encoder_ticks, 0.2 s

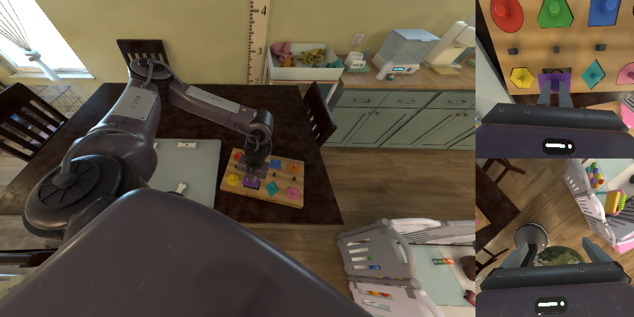R joints -15 131 8 107 -66 34 123, 431 -410 300, 0 0 -100, 0 -100 0, 110. L joints 88 45 -109 114 -72 -9 -9, 397 168 84, 0 1 -100, 23 -97 -1, 15. Torso joints 884. Base. Head 35 55. Camera 116 39 669, 47 33 -82, 57 -82 0
1878,3536,2144,3270,1292,2434,3451,110,3055,2554,810,3343,1225,1947,1948,15,884,0,0,2048,2443,2674

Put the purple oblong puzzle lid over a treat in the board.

1880,3535,2143,3272,1291,2433,3452,110,3032,2533,804,3315,1245,1930,1941,11,884,0,0,2048,2441,2674
